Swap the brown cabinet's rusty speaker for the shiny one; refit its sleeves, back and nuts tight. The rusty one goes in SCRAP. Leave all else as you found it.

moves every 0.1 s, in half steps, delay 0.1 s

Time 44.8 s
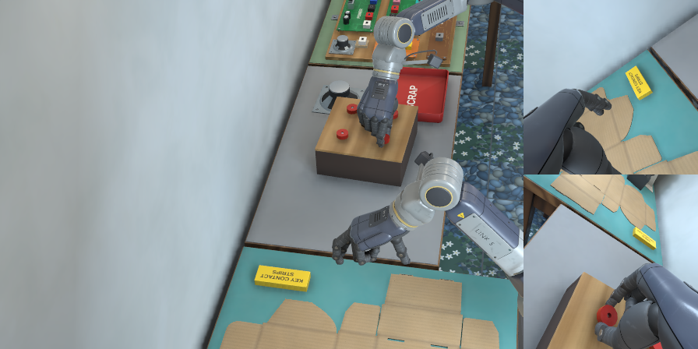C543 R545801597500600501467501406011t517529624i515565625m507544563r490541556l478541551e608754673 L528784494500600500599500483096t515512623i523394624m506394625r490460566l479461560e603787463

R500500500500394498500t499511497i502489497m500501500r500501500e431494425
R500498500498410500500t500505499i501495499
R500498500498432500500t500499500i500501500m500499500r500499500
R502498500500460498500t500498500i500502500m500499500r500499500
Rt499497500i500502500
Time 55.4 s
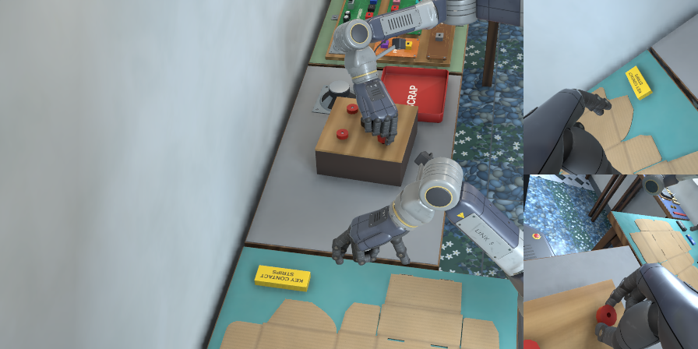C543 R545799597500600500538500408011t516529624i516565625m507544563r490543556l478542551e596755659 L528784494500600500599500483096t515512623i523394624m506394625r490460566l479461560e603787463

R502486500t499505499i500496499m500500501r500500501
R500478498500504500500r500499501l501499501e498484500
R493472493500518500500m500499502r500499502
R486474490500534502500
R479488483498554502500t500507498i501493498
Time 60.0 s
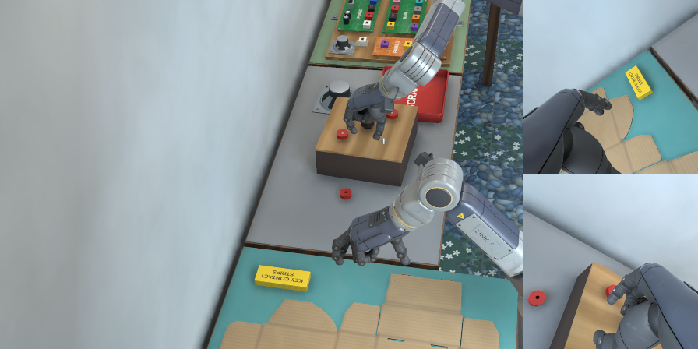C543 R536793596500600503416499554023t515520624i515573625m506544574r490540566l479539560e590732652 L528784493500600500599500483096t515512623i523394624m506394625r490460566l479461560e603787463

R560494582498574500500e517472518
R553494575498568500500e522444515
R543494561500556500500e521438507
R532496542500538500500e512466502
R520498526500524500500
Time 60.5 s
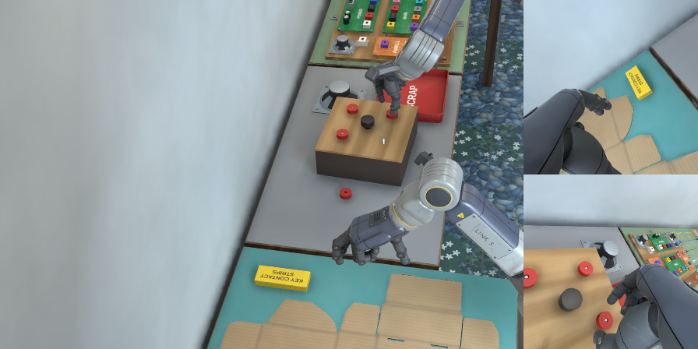C543 R550791617500600500465500594023t515520624i515573625m506544574r490540566l479539560e596722657 L528784494500600500599500483096t515512623i523394624m506394625r490460566l479461560e603787463

hold
hold
hold
R502510500
R502522502
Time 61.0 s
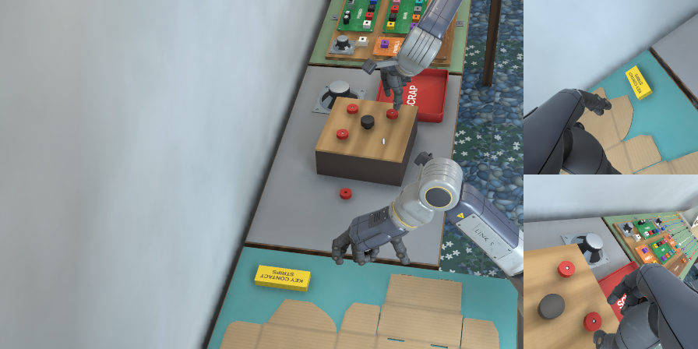C543 R552791620500600500475500597023t515520624i515573625m506544574r490540566l479539560e597721658 L528784494500600500599500483096t515512623i523394624m506394625r490460566l479461560e603787463

R502532502
R502538500
R502534500
R502524502
R502512502
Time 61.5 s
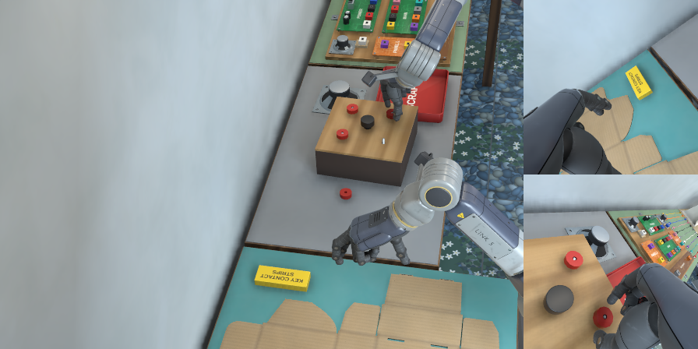C543 R552799620500600500475500597023t515520624i515573625m506544574r490540566l479539560e595726658 L528784494500600500599500483096t515512623i523394624m506394625r490460566l479461560e603787463

hold
hold
hold
Rt501509500i500492500
Rt501503500i500498500
Rt501509498i501491498m500500498r500500498l500500498
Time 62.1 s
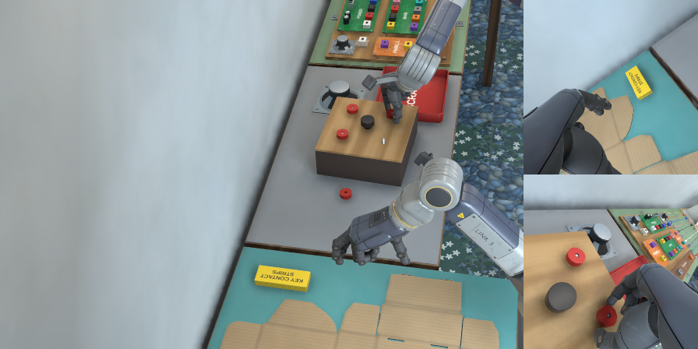C543 R552801620500600500475500597017t515524624i515569625m506544574r490540566l479539560e595727658 L528784494500600500599500483096t515512623i523394624m506394625r490460566l479461560e603787463

Rt500504500i500495500m500500501r499500500l501500500
Rt499502500i499497500m500500501r500500501l500500501
Rt500501500i500498500m500500501r500500501l500500501
Rt501509497i502491497m500500497r500501498l500500498
Rt502517495i503484495r500500497
R504498499500492500500t501516495i502484494m500500497r500500497l501500497e505490503
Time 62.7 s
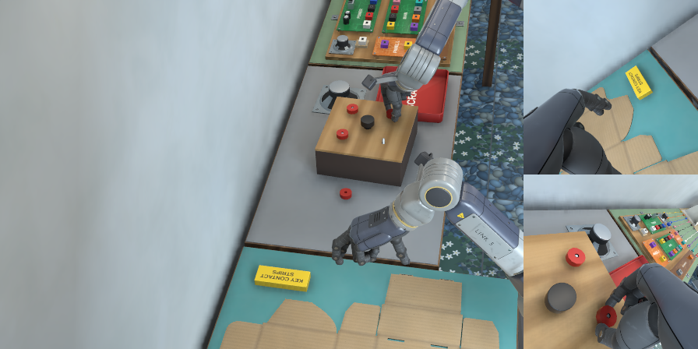C543 R552801620500600500475500597011t516529624i516565625m506544573r490541565l479539558e595727658 L528784494500600500599500483096t515512623i523394624m506394625r490460566l479461560e603787463

R502498500498476500500t501518495i502482494m500500497r500500497l501501497e512486510
R502498500498450500500t501517495m500500497r500500497
R502498502500418500500m500500497r500500497l500500498e545478548
R502498502500398500500m500500497r500500497l500500498
R504498501500394500500e582502579
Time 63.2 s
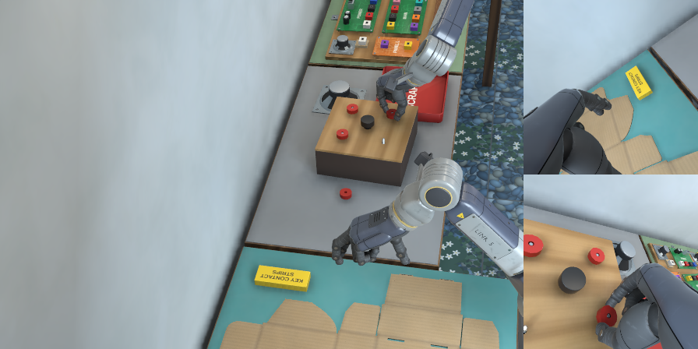C543 R552801620501600500432501574010t516529624i515565625m506544568r490540560l479540554e601723664 L528784494500600500599500483096t515512623i523394624m506394625r490460566l479461560e603787463

R502500500498396500500m500500497r500501497l500501498e591538584
R502498500498402502500
R502498502498408502500
R502500502500420500500t500517495m500501498r499501499l500501499e557524532
R502498502500430500500e540536523
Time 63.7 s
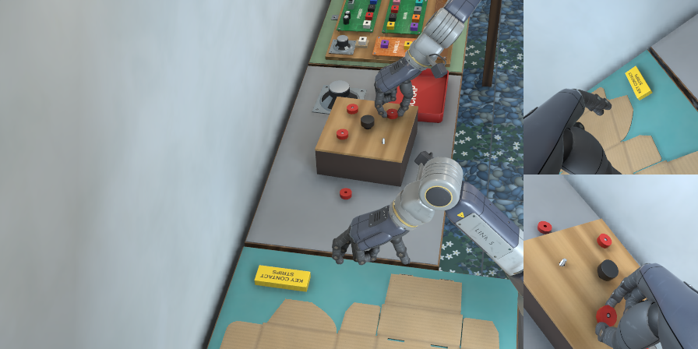C543 R553801620501600501401501489010t516530624i515565625m507544564r490541557l478541552e623727682 L528784494500600500599500483096t515512623i523394624m506394625r490460566l479461560e603787463

R502500502498434500500
R500500502498436500500r500501499
R500498502500438500500
R500498500500436502500e494586501
R500498500500426502500e485616492
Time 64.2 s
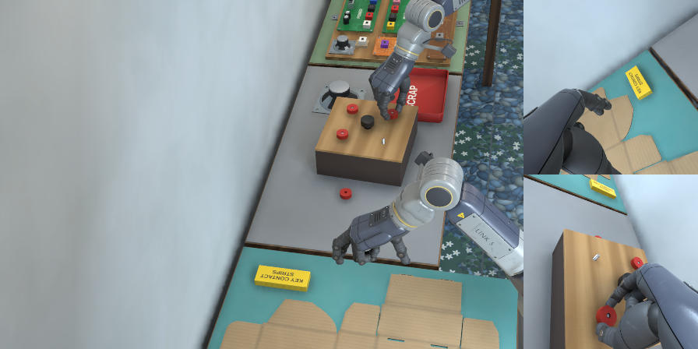C543 R553801620500600500425501433011t516529624i515565625m507545563r490542556l478542551e630736686 L528784494500600500599500483096t515512623i523394624m506394625r490460566l479461560e603787463

R500498502500414500500
R500500502500402498500
R500500500500394500500
R502500500500400500500
R502498500502420500500e431490455
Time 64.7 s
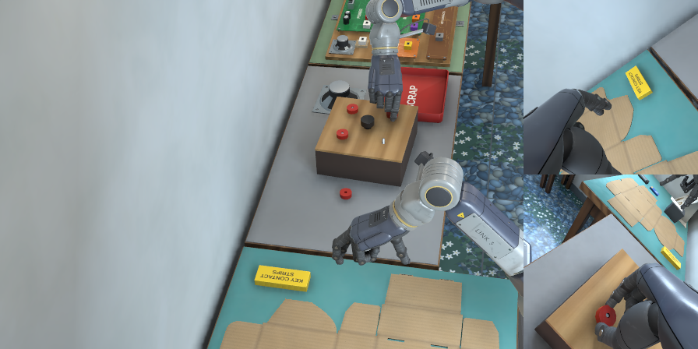C543 R552801620499600499504499400011t517529624i515565625m507545563r490543556l478542551e619755680 L528784494500600500599500483096t515512623i523394624m506394625r490460566l479461560e603787463

R502498500502452500500t499511497i501490497
R502500500502494498500t500502500i500498500
R502500500502536498500t500499500i500501500
R502500500502576500500t500498500i500502500e558508538
R502500502500598500500t500497500i500503500e575500546
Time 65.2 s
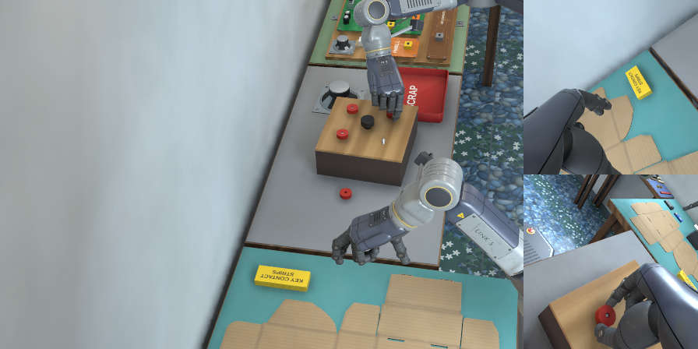C543 R552801620500600500511500401013t516527624i515566625m507545563r490543556l478542551e613755676 L528784494500600500599500483096t515512623i523394624m506394625r490460566l479461560e603787464

R504498501500604500500t500497500i500503500
R504498499500600500500i500502500e561460534
R502498498500584500500t500498500m500499502r500499502l500500502
R502500500500572500500i500501500m500499506r500499504e522446513
R502500500500568500500t499499500i500501500m500498507l501498505e507434505
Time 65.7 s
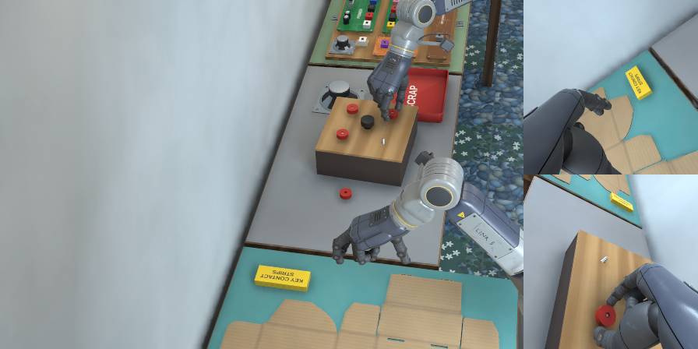C543 R552801620501600501430501429018t516524624i515569625m507544564r490542557l478542552e630748686 L529784494500600500599500483096t515512623i523394624m506394625r490460566l479461560e603787463

R502500500500568500500t499499500i500501500m500500506r500499506l500499503
R502500498498568500500i500501500m500500505l501498504
R502498498498568500500m500500502r500499505e472482488
R502498500500576500500m500500502r500500502l501499503
R500498500500586502500r500500502
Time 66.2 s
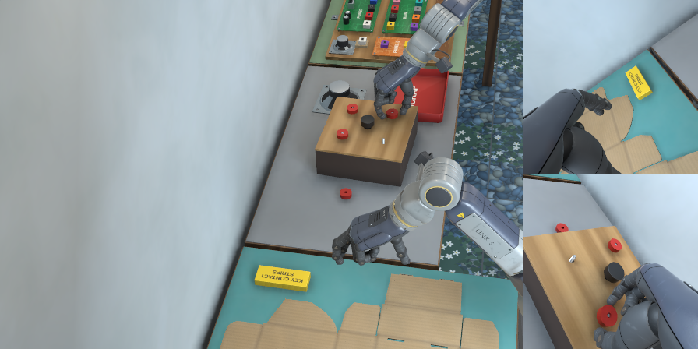C543 R553801620501600500401501486019t515523624i515571625m507543572r490540565l479539558e628736685 L528784494500600500599500483096t515512623i523394624m506394625r490460566l479461560e603787463

R500498500500594502500m500501502r500500501e419506455
R500498500500602500500
R500498500500608500500e403514427
R502500500500610498500e410508420
R504500499502598498500t500505500i500496500e429484427
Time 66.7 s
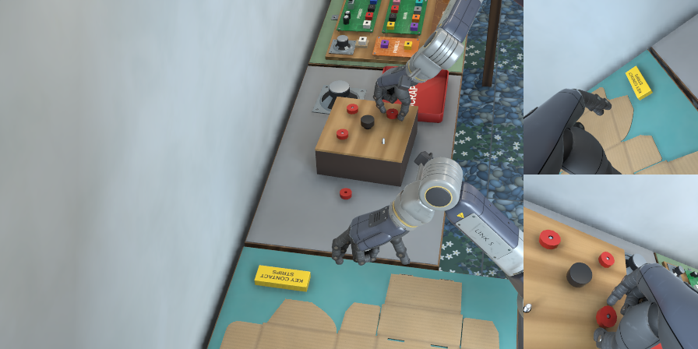C543 R552801619499600499431500572020t515523624i515571625m507544574r490540566l479539559e607739673 L528784494500600500599500483096t515512623i523394624m506394625r490460566l479461560e603787463

R504500499502576498500e451466440
R502498502502544498500e472458457
R502498502500502498500t500504500i500496500e496464488
R504500501500460500500e519474518
R504500501500422500500i500498499
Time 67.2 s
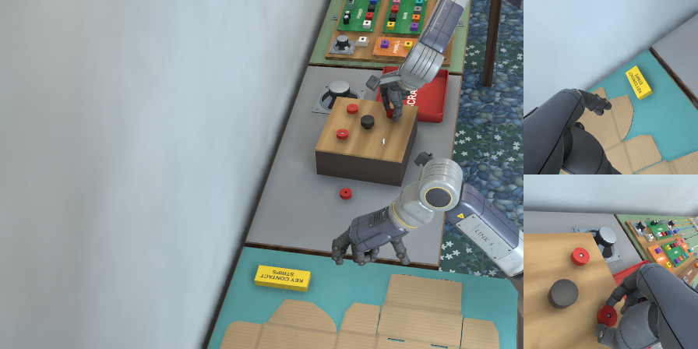C543 R552801619500600500464500593013t516528624i515568625m507544574r490540566l479539559e596731660 L528784493500600500599500483096t515512623i523394624m506394625r490460566l479461560e603787463

R502500502498398500500t500509497i502491497m500500498r500500498l500501498
R502500502498392500500t500517495i502484495m500500497r500500497l501500497
R502498502500398500500t500519494i502483495m500500497r500500497l501500497e586494569
R502498502500408502500i502483495m500500497r500500497l501500497
R503498504500418502500i503483495m500500497r500500497e573514546
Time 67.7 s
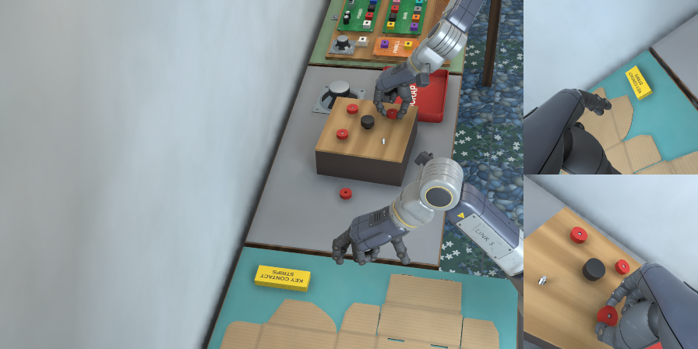C543 R552801619501600500404501527010t517530624i515566624m507544571r490540563l479539556e614727676 L528784494500600500599500483096t515512623i523394624m506394625r490460566l479461560e603787463

R503498504500426500500m500500497r500500497l500500498e560524536
R501498504498432500500m500500497r500500497l500500498
R500498502498436500500
R501498504498436500500m500500497r500501497l500501498
R499498504498436500500
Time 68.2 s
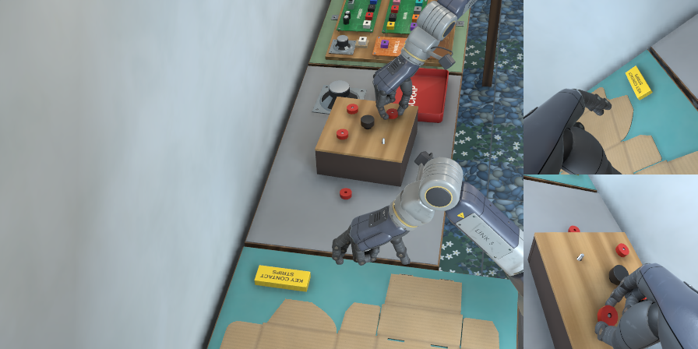C543 R553801619501600501408501461010t517530624i516566625m507544567r490540559l479539553e628730685 L528784494500600500599500483096t515512623i523394624m506394625r490460566l479461560e603787463

R498498502498436502500t499517494m500500497l500501499e507562509
R498498502498436502500r499501499l500501499e494596501
R498498502500424500500e478616489
R498500502500410500500
R498498502498400500500t498518494m500501499r500502499l500501500
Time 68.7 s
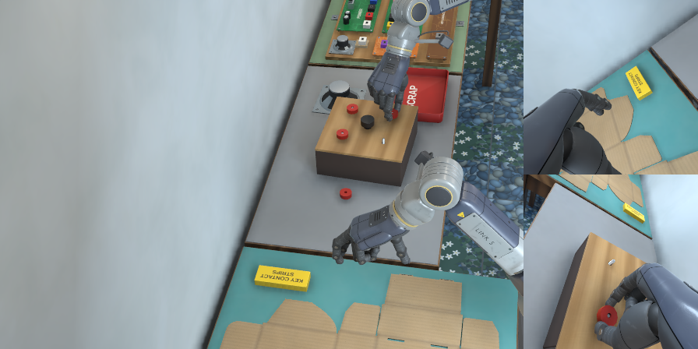C543 R553801620500600501453501412010t517530624i516565625m507544563r490541557l478541551e629749686 L528784494500600500599500483096t515512623i523394624m506394625r490460566l479461560e603787463

R498498500498394500500
R498498498498406500500e421496453
R498498498500428500500
R500498498500456500500
R500498498500482500500
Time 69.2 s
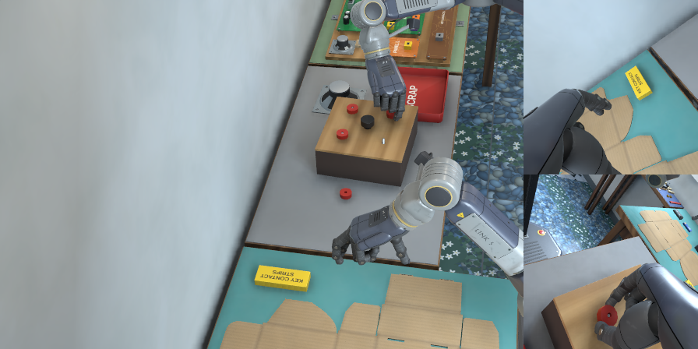C543 R553801620500600500532500405010t517530624i516566625m507545563r490543556l478542551e611754675 L528784494500600500599500483096t515512623i523394624m506394625r490460566l479461560e603787463

hold
hold
R497498496500514500500t498512496i502488496
R497498496500536500500t499504499i500496499
R498498498498568500500t500499500i500501500e551506535
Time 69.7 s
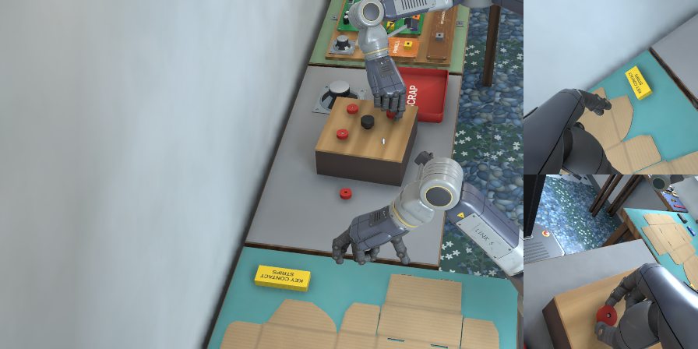C543 R553801620500600501528501404011t517529624i516566625m507545563r490543556l478542551e610754674 L528784494500600500599500483096t515512623i523394624m506394625r490460566l479461560e603787463

R500498498498594500500t500499500i499502500
R502498500500604500500t501498500i500504500e577494544
R504498499498604500500t501498500e568468537
R504498497498590500500i500501500e546446526
R502498498500574500500
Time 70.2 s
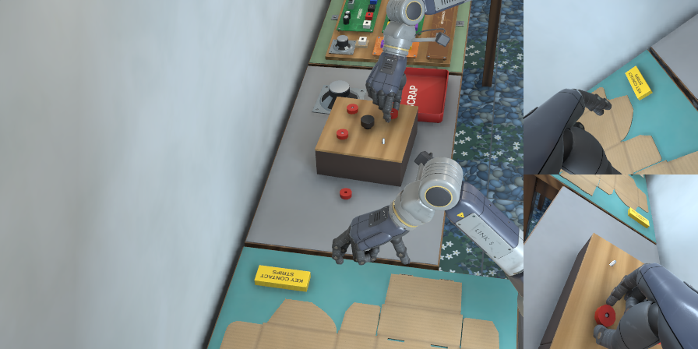C543 R552801620501600500444501417017t517525624i516570625m507545563r490543556l478542551e627751685 L528784494500600500599500483096t515512623i523394624m506394625r490460566l479461560e603787463

R502498500500568500500t499498500i499500500m500499504r500498504l501498502
R502498500498570500500t499497500i500501500m500498507r500499503l500499503e502480502
R502500500500572500500t499498500m500499507l500499502
R502500500500572500500t499499500i500502500m499500506r500498504l501499505e472504490
R502498500500578502500t499499500m499500504r500497504l501499504
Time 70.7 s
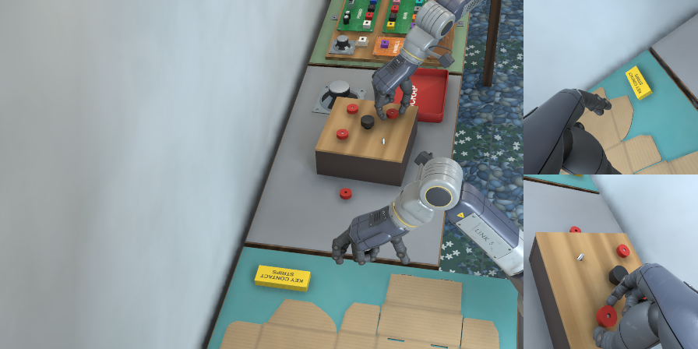C543 R553801620501600500404501471019t516523624i516570625m507543570r490542559l478540554e630741686 L528784494500600500599500483096t515512623i523394624m506394625r490460566l479461560e603787463

R500498500500586502500t499499500m500500503r500498504l500500503e438508472
R498498500500594500500m500500502r500500502l500500502e417498457
R500498500500602500500r500500502
R500498500502606500500e403516429
R502500500502608498500r500501502l501500501e408500422
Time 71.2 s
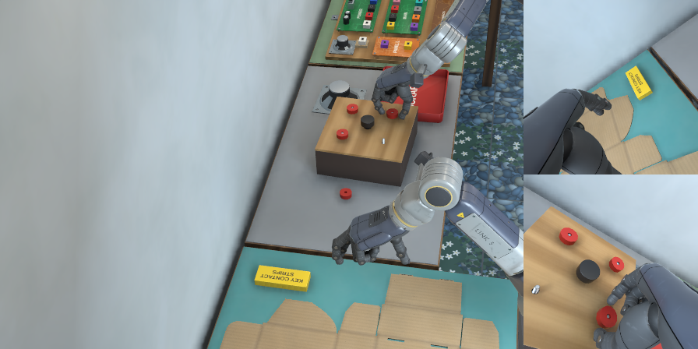C543 R552801619500600499416500555020t516522624i515572625m506543574r490539565l478539559e613743677 L528784494500600500599500483096t515512623i523394624m506394625r490460566l479461560e603787463

R504500499502600498500t500504500i500496500e425468424 Le496502501
R504498499502580498500i500491500e447456439
R502498500502548500500t500504500e470466462
R502500502500506500500t499503500i499502500
R504500501500464498500t499503500e517480520
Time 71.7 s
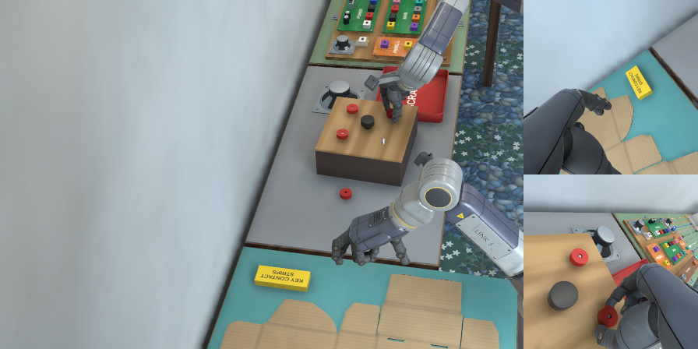C543 R552801619500600500470500595014t516526624i515567625m506543574r490540566l479540559e596737661 L528784493500600500599500483096t515512623i523394624m506394625r490460566l479461560e603787464

R504500501500424500500t500503500
R502498502500400500500i501495500e566476567
R502498502498394500500t500507498i501490498m500500498r500500497l500500498e583478573
R503498504498394500500t501512497i502485497m500500497
R502498502500398500500t500512496m500500497r500500497l500500497e587492557
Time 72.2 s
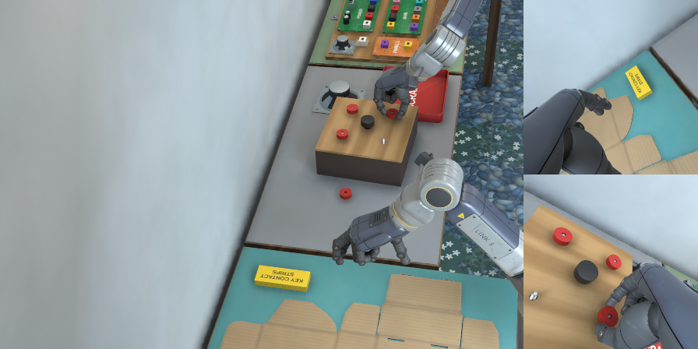C543 R552801619501600500411501545011t516529624i515566625m506543573r490540564l479540558e609731674 L528784494500600500599500483096t515512623i523394624m506394625r490460566l479461560e603787464

R502498502500404502500t500513497i502487497m500500497r500500497
R502498502498418502500t499513496m500500497r500500497l501500498e560488528
R500498502498432500500m500500497r500500497l501501498
R500498502498438500500m500500497r500500497l500501498
R501498504498438502500
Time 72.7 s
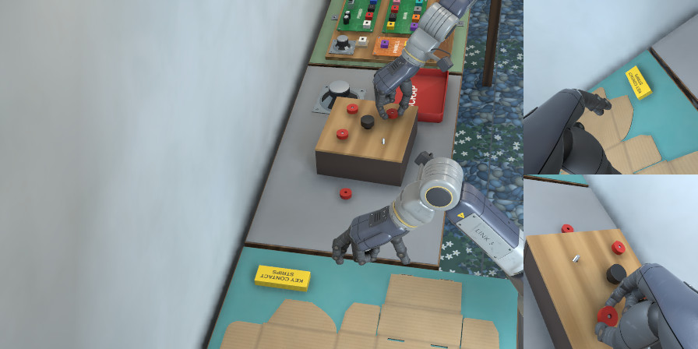C543 R553801619501600501405501468010t517529624i516565625m506544568r490540560l479540555e627728684 L528784494500600500599500483096t515512623i523394624m506394625r490460566l479461560e603787464

R498498502498438502500m500500497r500501497l500500498e512552512
R498498502500438500500e504590512
R498498502500436500500m500501497l500501498e494614501
R498498502498422500500e475618483
R498498502498408500500r499501499l500501499
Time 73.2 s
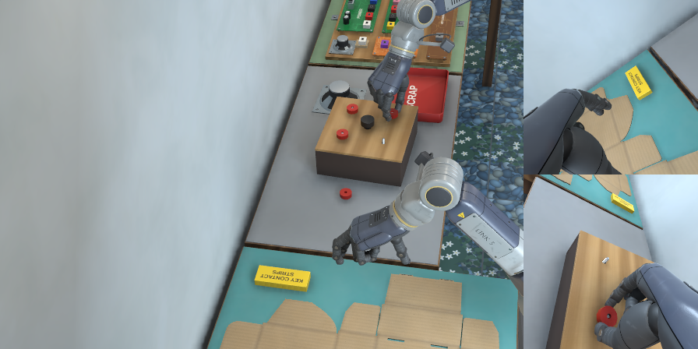C543 R553801619500600501441501419011t517529624i516565625m506544564r490541557l478541552e630745686 L529784494500600500599500483096t515512623i523394624m506394625r490460566l479461560e603787464

R498500500500398500500
R498498500500394500500t498511497i501489497
R498498500498410500500t499505499i500496499
R498498498498434500500t500499500i500501500r501499500e444488461
R500498498500474500500t499498500i500502500
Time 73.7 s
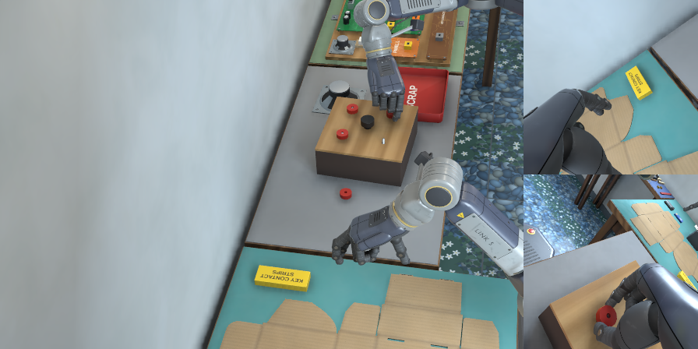C543 R552801620500600499525499403012t519528624i515565625m506545563r490542556l478542551e613756676 L528784494500600500599500483096t515512623i523394624m506394625r490460566l479461560e603787464

R500498500502516500500t498497500i500503500
R502500502502556500500t498497500i500504500
R504500501500590500500e571510545
R504498501498602500500t499498500m500499502r500500502l500499501
R502498500500600500500t499498500i500501500m500499506r500499504l500500503e568486537
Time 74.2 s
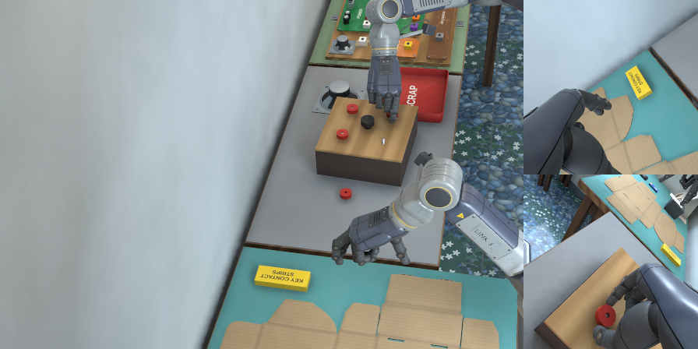C543 R552801620500600501482501402018t517524624i516570625m506545563r491541556l478542551e619756680 L528784494500600500599500483096t515512623i523394624m506394625r490460566l479461560e603787464

R502498498500592500500t499498500m500498507r499500507l500499504
R502498498498584500500t498499500m500500506r499500505
R502498500498580500500m500501505r500499503l501498504
R504500499500578500500r500500502e502502500
R502500500500580500500m500500502r500500502l501499503e487524492
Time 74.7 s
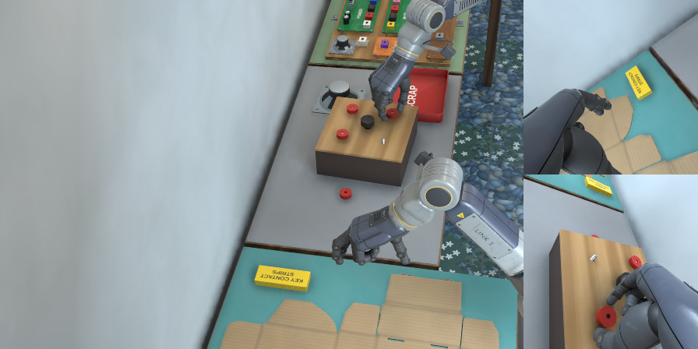C543 R552801620501600500415501447020t515522624i516571625m506544572r490540563l479540557e631750687 L528784494500600500599500483096t515512623i523394624m506394625r490460566l479461560e603787464

R500498500500582500500m500500501l500500502
R500498500500588500500m500500501r500500502
R500500500500594500500
R500500500502600500500e410502452
R500500500502606500500
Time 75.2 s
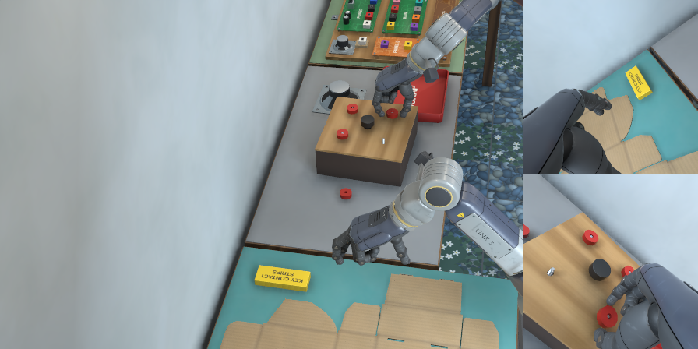C543 R552801619500600499404501527020t515522624i516571625m506544574r490540566l479539559e621754682 L528784494500600500599500483096t515512623i523394624m506394625r490460566l479461560e603787464

R500498500502608500500e403488427
R504500499502608498500t500502500i499498500e411454426
R504498501502590498500t500505500i499496500e433444437
R502498502502566498500i500495500e457454455
R502498502500526498500t500504500i500495500e481450478 Le498500500
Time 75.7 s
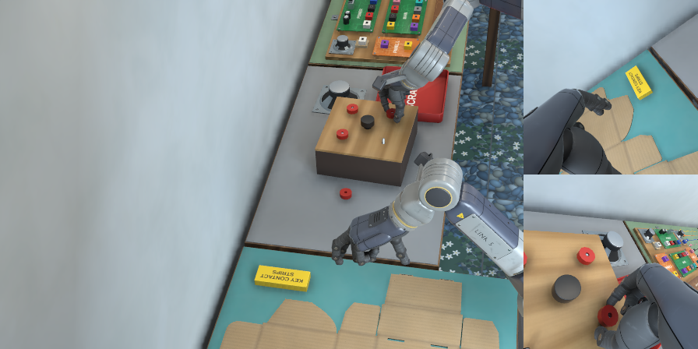C543 R552801619500600500464500593016t515525624i515569625m506544574r490540566l479539559e598747664 L528784493500600500599500483096t515512623i523394624m506394625r490460566l479461560e603787464

R502498502500486500500t500504500i500499500e502440502
R504498501500444500500t500500499i500497499e526446527
R504498501500410500500t500504499i501493498m500500499r500501498l500500499
R504500501500394500500t500508498i502489498m500500497r500500497l501500497
R502500502500392500500t500512497i502488497r500500497
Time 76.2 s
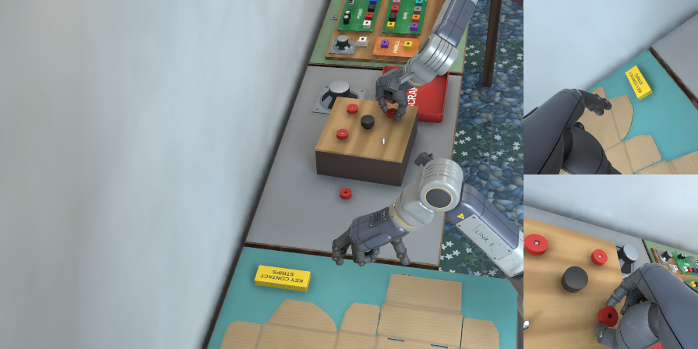C543 R552801619500600500429500570012t516528624i515566625m506544573r490540565l478539559e602734668 L528784493500600500599500483096t515512623i523394624m506394625r490460566l479461560e603787464

R502498502500396500500t500513497i502488497m500500497r500500497l501501497
R502498502498400500500m500500497r500500497e588496552
R502500500498410500500m500500497r500500497l500500498
R500498502498422502500m500500497r500500497l500500498
R500498502498430502500
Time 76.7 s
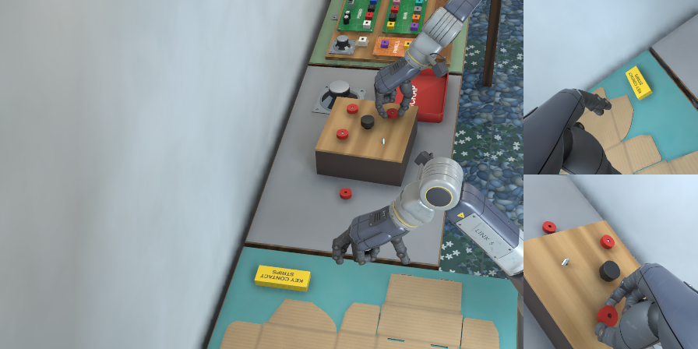C543 R553801619501600500401501485010t516529624i516565625m507544568r490540560l479540555e624733684 L528784494500600500599500483096t515512623i523394624m506394625r490460566l479461560e603787464

R500500502498436500500m500500497r500501497l500501498
R498500502500436500500
R498498500500434502500m500500497l500501498
R498498500498432502500m500501498r499501499e492594497
R500498500498422500500e478618485
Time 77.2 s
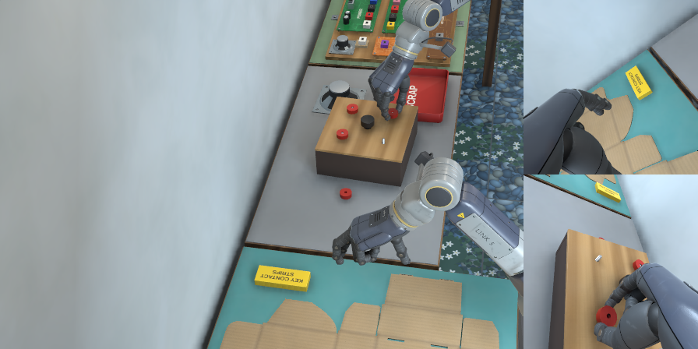C543 R552801619500600501429501430011t517528624i516564625m507544564r490541557l478541552e630739687 L528784494500600500599500483096t515512623i523394624m506394625r490460566l479461560e603787464

R500500500500408500500
R500500500500398500500t498513496m500501499r500502499
R500500500500394500500t498512496i501490497r500501499e417504453
R500500500500408500500t499505499i500496499
R500498498500430500500t500499500i500501500m500499501r500499501
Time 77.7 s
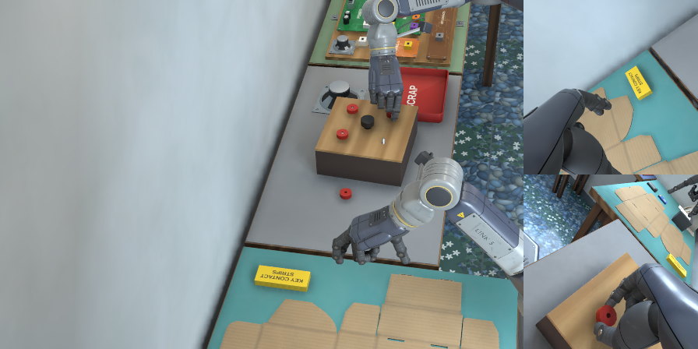C543 R552801620500600500511500401011t518529624i516565625m507545563r490543556l478542551e617755679 L528784494500600500599500483096t515512623i523394624m506394625r490460566l479461560e603787464

R500498498500458498500t499498500i500501500
Rt499497500i501502500
R504500499502496500500t499496500i500504500
Rt498496500i500504500m500499503r500500502l500499502
Ri499503500m500500506r500497503l500498505
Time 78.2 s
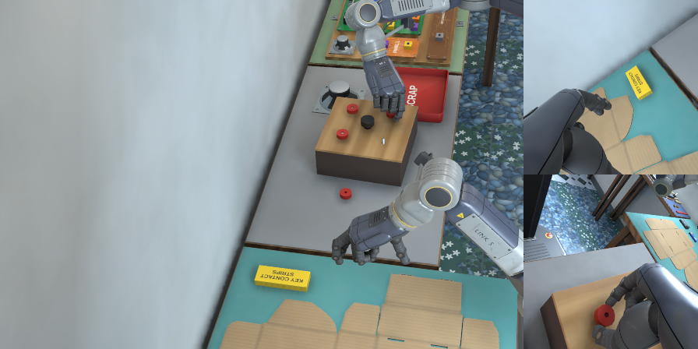C543 R552801619500600500536500407017t518524624i516569625m507544564r490542557l478541551e608755673 L528784494500600500599500483096t515512623i523394624m506394625r490460566l479461560e603787464

Rt497499500i499502500m500499507r500499505l500499504
R502498502500504500500t498500500m500500506
R502498502500520500500m500500504r500500503l501500502e514496512
R504500501500542500500r500500502
R504500501500572500500m499500502r500500502l500500502
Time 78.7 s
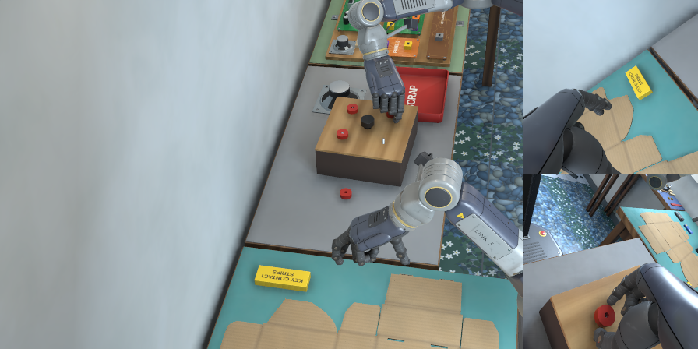C543 R552801619500600500526500403020t515522624i515571625m507543573r490540563l478540557e610754674 L528784494500600500599500483096t515512623i523394624m506394625r490460566l479461560e603787464

R502498502500596500500r500500502l500500502e577508546
R502498502500604500500m500500501r500500502
R502498500500600500500e566462537
R502498500500590502500
R502498500500580502500l501499501
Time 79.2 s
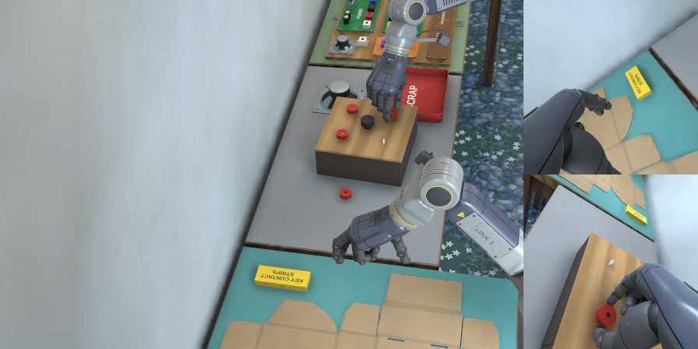C543 R552801620501600501441501419020t515522624i515571625m506543574r490540566l478540559e628752685 L529784494500600500599500483096t515512623i523394624m506394625r490460566l479461560e603787464

R502498498498574500500e509478505
R502500500498574500500
R502500500500574500500
R502498500500574500500
R500498500500584500500
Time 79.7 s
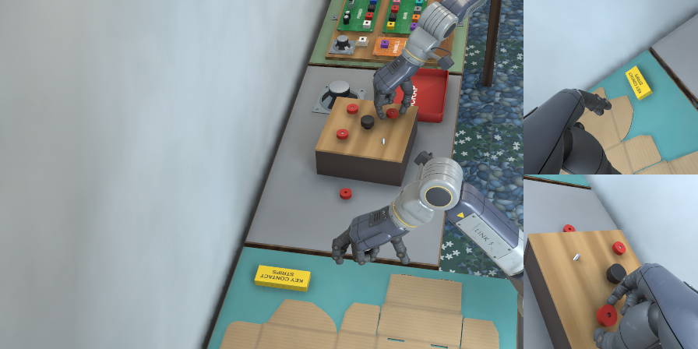C543 R553801620501600500403501478020t515522624i515571625m506543574r490540566l479539560e630744686 L528784494500600500599500483096t515512623i523394624m506394625r490460566l479461560e603787464

R500498500500594500500
R500498498500600500500e410506450
R500498500500606500500
R500500500502608500500e404504423
R502502500502606498500t500503500i500497500e414466421
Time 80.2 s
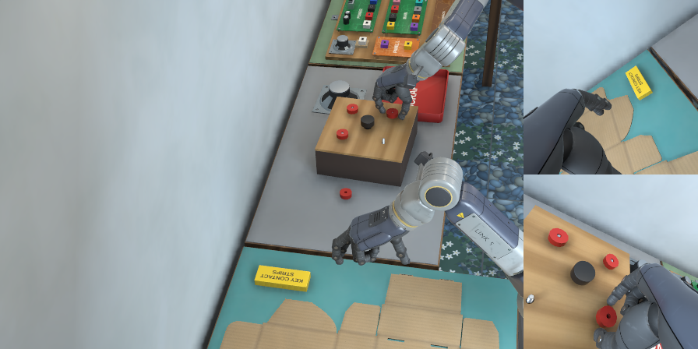C543 R552801620500600499424501565020t515522624i515571625m506543574r490540566l479539560e610747675 L528784494500600500599500483096t515512623i523394624m506394625r490460566l479461560e603787464

R504500499502588498500t500505500i500495500e436446432 Le502498500
R504496501502564500500i500495500e461452451
R502498502500522500500t500504500i500495500
R502498502500480500500t500504500i500499500
R502498502500440500500t500501500i501497499e531478536
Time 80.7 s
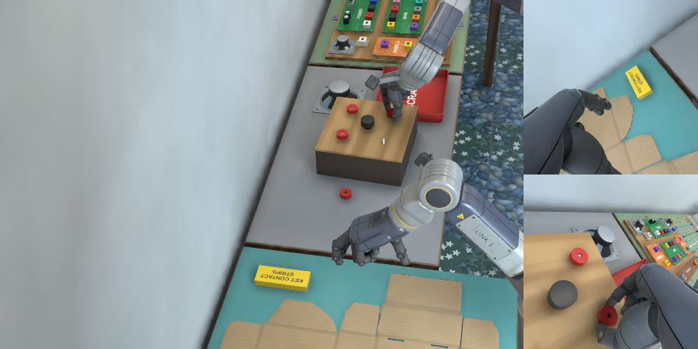C543 R552801619500600500467500595012t515528624i515567626m507543574r490540566l479539560e596737661 L528784493500600500599500483096t515512623i523394624m506394625r490460566l479461560e603787463

R502500502500408500500t500505499i501492498m500500498r500500499l500501498
R504500501500394500500t500511497i502487497m500500497r500500497l500500497e577478572
R504500501500392498500t499513496i502487496m500500497l501500497e589478572
R505500503500396500500t499514496i502486496m500500497r500500497l501500497
R505500503498402500500t498513496m500500497r500500497e586496551
